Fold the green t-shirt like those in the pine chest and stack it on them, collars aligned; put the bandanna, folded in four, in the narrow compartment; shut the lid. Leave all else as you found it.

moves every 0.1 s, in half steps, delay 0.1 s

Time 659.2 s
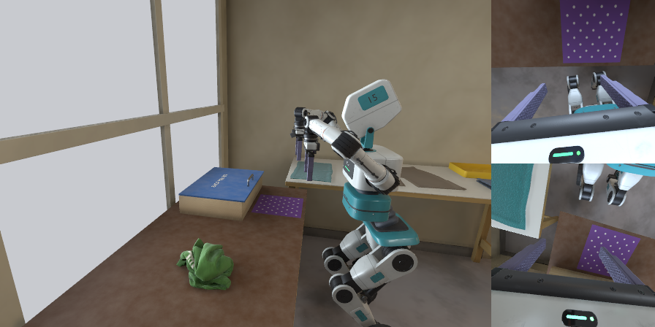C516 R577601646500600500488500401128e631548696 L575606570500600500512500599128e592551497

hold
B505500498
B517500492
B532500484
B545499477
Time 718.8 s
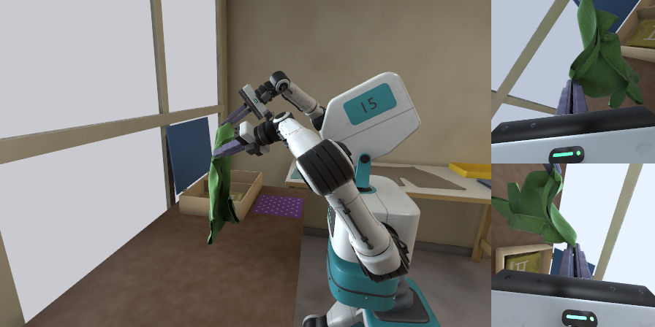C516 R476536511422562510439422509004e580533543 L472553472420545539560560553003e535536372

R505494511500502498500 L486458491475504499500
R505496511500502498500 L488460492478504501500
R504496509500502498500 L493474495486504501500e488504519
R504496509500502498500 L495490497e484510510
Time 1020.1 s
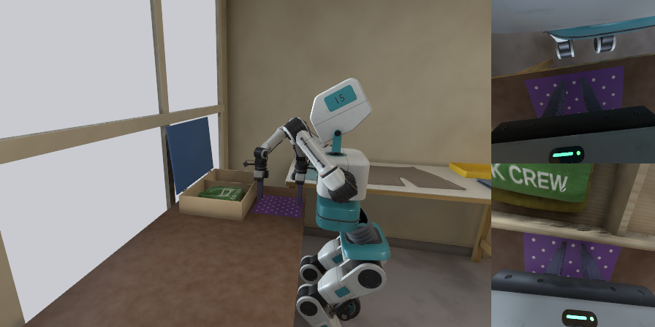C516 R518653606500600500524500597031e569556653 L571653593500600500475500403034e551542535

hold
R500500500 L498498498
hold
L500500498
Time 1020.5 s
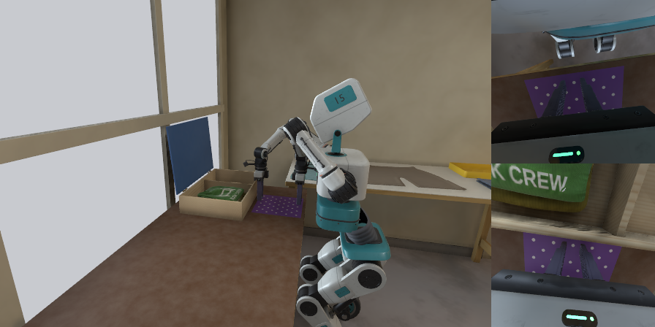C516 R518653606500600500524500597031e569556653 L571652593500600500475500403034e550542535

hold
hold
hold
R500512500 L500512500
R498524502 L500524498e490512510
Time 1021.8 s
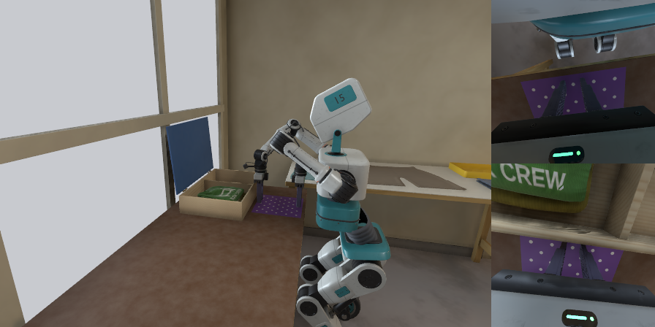C516 R518656606500600500524500597031e568557653 L571656593500600500475500403034e536558534

R500514502 L502514500
R500508500 L502508500
R500504500 L500504500
hold
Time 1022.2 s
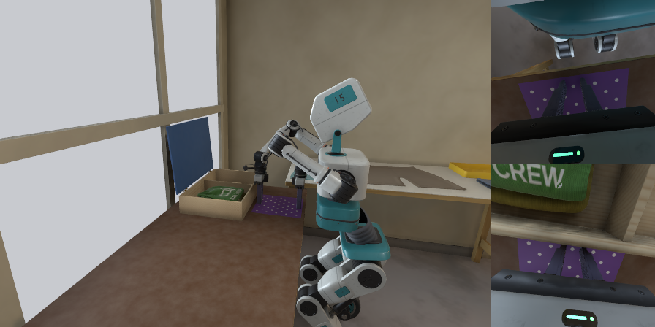C516 R518658606500600500524500597031e567558653 L571658593500600500475500403034e535560535

R500504500500500500497 L500502500500500500494
hold
hold
hold
hold
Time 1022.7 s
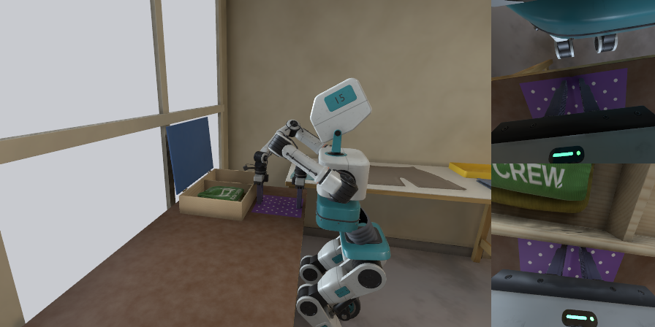C516 R518658606500600500525500597028e567558653 L571658593500600500475500403028e535560535

hold
R500504500500500500495 L500502498500500500496
hold
hold
R500504500500500500495 L500502500500500500495
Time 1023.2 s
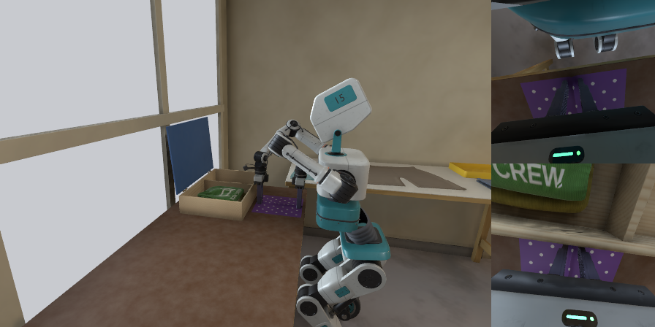C516 R518658606500600500525500597023e567558653 L571658593500600500475500403024e535560535

hold
R500504500500500498496 L500502500500500500496
hold
R500504502500500500500
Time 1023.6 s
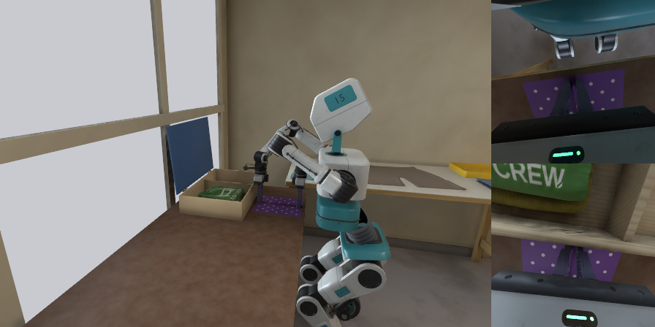C516 R518658606500600500525500597015e567558653 L571658593500600500476500403015e535560535

R500504502500500500496 L500502500500500500496
hold
R500504500 L500502500500502498497
hold
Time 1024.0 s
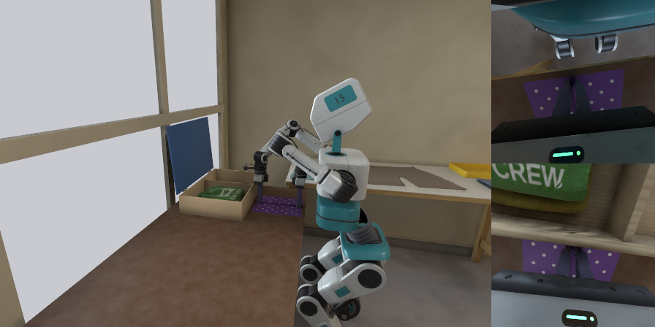C516 R518658606500600500525500597011e567558653 L571658593500600500476500403011e535560535

L500502500500500500504
hold
hold
hold
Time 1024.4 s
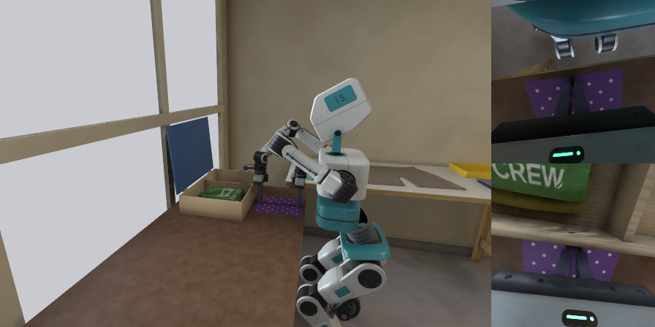C516 R518658606500600500525500597011e567558653 L571658593500600500475500403006e535560535

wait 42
R500504500500500500497 L500502500500500500503
R500504500500500500504 L500502500500500500497
hold
hold
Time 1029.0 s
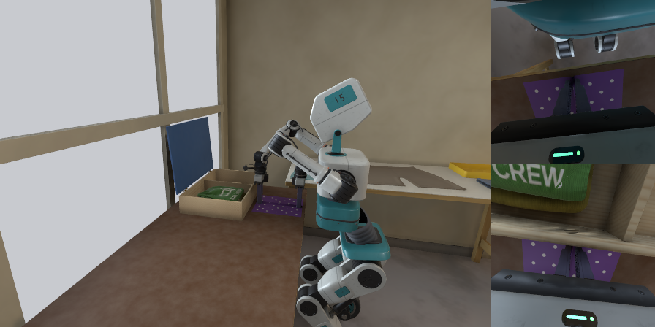C516 R518658606500600500525500597009e567558653 L571658593500600500475500403010e535560535

hold
hold
R500504500500500500495 L500502500500500500495
hold
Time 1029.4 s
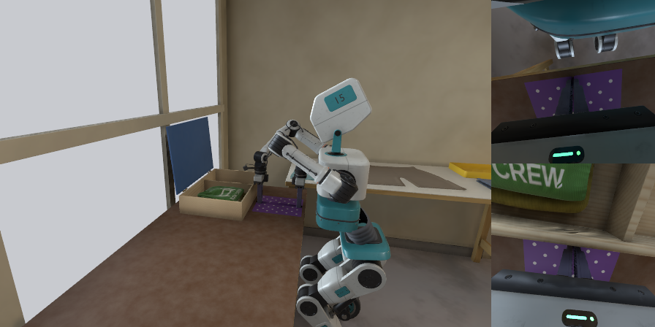C516 R518658606500600500525500597005e567558653 L571658593500600500475500403004e535560535

hold
hold
R500484502 L500482500
R500464502 L500462502
R500454500 L501454504
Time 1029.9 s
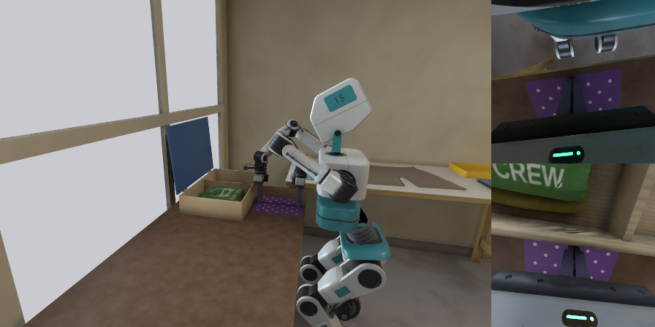C516 R518657607500600500525500597001e567557653 L571657593500600500475500403002e535559534

R500456502 L501456504
R501458504 L501458506
R501460504 L502460508
R502462508 L502462510
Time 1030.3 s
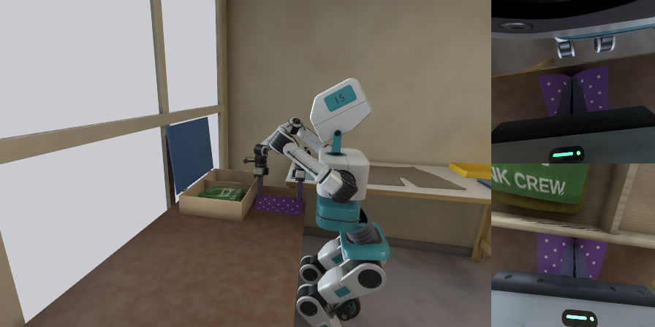C516 R518647607500600500525500597001e570554654 L572647594500600500475500403002e536556532

R503464512 L502462510
R503464512 L505464511
R503464514 L505466513
R504464518502500500500 L504466516
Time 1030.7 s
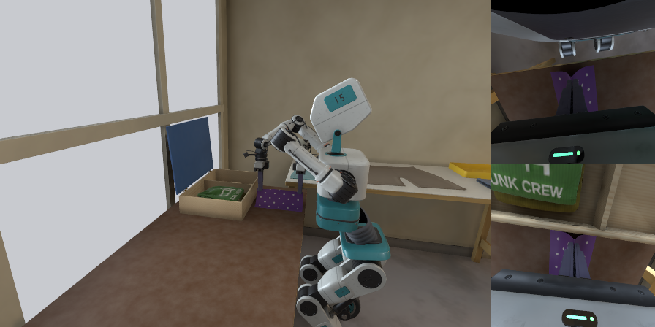C516 R519639609500600500525500597001e574551656 L572639596500600500475500403002e538553531

R504462520 L504462520502500500500
R506462519504500499500 L504462520504500499500
R507464521 L507464521
R504472520503500497500 L504472520504500499500
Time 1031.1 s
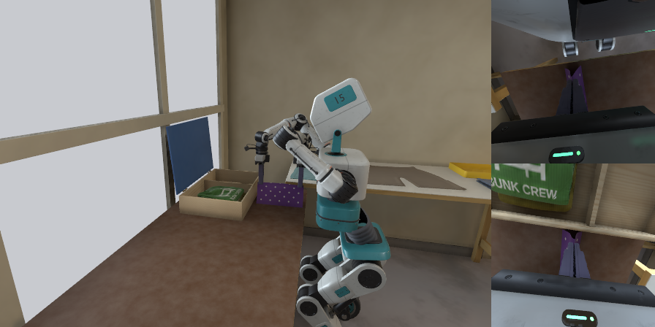C516 R520631613500600501525499597001e578549658 L573630600500600502475502403002e540551532

R504480516503500497500 L504482516
R502492508504500499500 L502492510503500497500
R501502504506500499500 L503502503503500497500
R500510498508500498500 L499510496505500497500
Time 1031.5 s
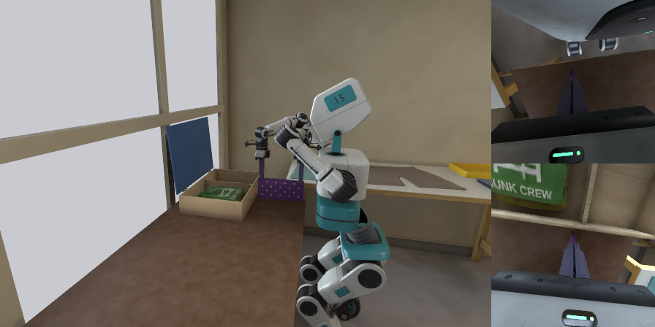C516 R520626616501600504525496597001e579547658 L574626603501600504475504403002e541550533

R498516490508500500500e488492476 L495514489507500494500
R494520481508500500500 L494518481509500494500
R492522475510500500500 L495522477509500494500
R492526473510500500500 L492526473509500494500
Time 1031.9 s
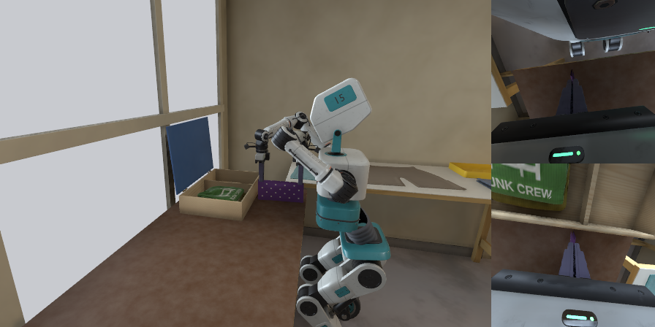C516 R520629614502600510525490596001e577546653 L573629601504599509476510404002e537552528

R491528469513500501500 L491528469511500493500
R492532465513500501500 L491532467511498493500
R492534463513500501500 L490532463511498493500
R490534465512500499500 L490534463511500493500
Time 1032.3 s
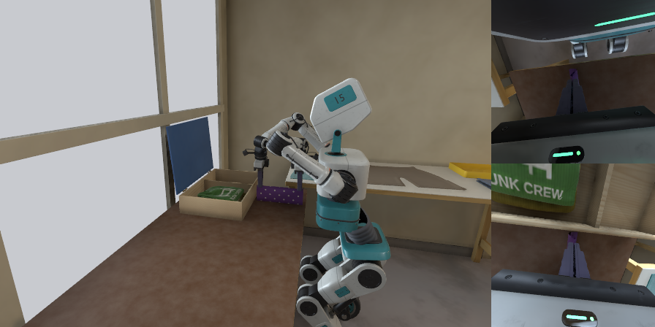C516 R518635607502598519525481595001e570547643 L572635594509598517477519405002e531555518

R490532463512500499500 L490534463509500494500
R492532465513500501500 L490532465509500494500
R492532467513500501500 L492530467511500493500
R491532467510502500500 L492532467510498491500
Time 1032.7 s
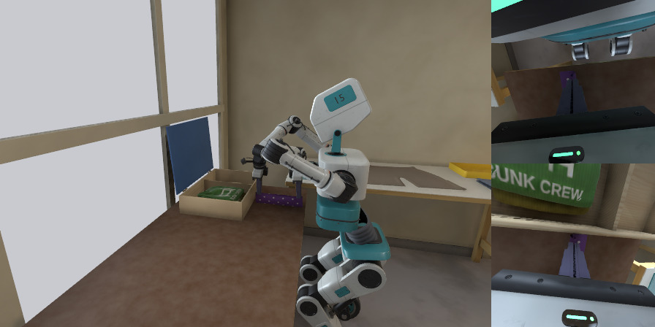C516 R516643600502596528525472593001e564550631 L569642586514596525478527406002e526561505

R491530467512502499500 L491532467510498491500
R491530471513500501500e474536459 L491530471511500493500
R494528473513500501500e473544471 L494526473509500494500
R495524477510500500500e474546477 L495524477507498494500
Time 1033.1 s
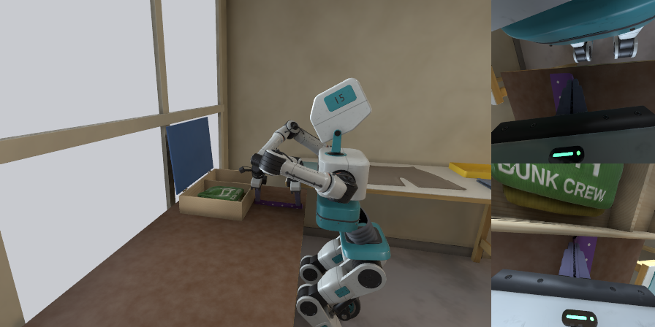C516 R514650592502593537526464590001e558556619 L568649579519592533481537409002e523568492

R494522481508500498500e479542480 L495522479507498494500
R494520483506500499500e483536481 L496520482505500497500
R495518487506500499500e487530480 L495518487505500497500
R498510492 L496510493
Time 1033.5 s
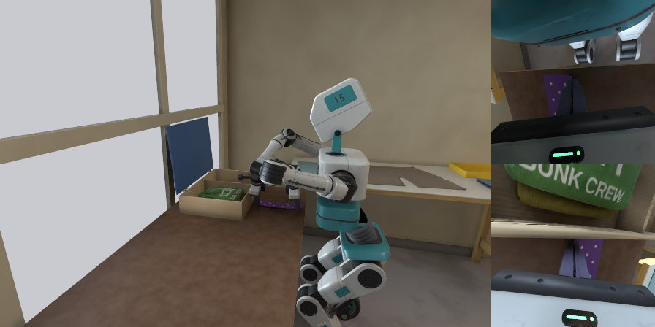C516 R513655587503590543526457587001e553567613 L567655574522590538483542411002e523576481

R499504496
L500500500
hold
R500500500500500500510 L500500500500500500510
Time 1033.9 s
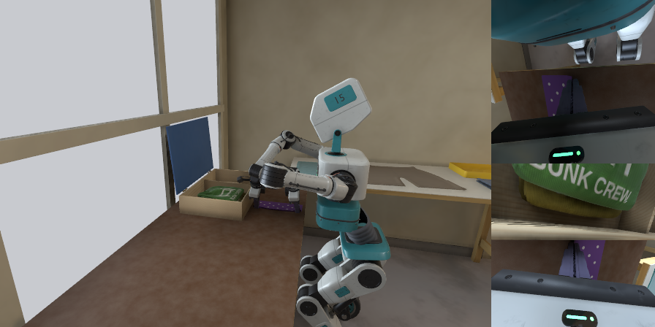C516 R513656587503590544526456586001e552568613 L566656574523589539483543411002e523576480

R500498500500500500507 L500500498500500500507
R500498498500500500513e497508505 L500498498500500500513
R499498496e495512503 L499498496
R499498496500500500510 L499498494500500500510
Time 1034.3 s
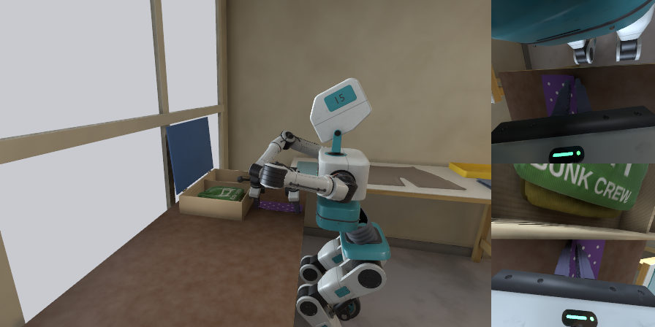C516 R513656586503590544526457586007e552568613 L566655573523589539483543411012e523576480

R498496492 L498496492
R498494490 L498494490
R497488488498500500500 L497488488496500501500
R497480486494500501500 L495478487492500502500
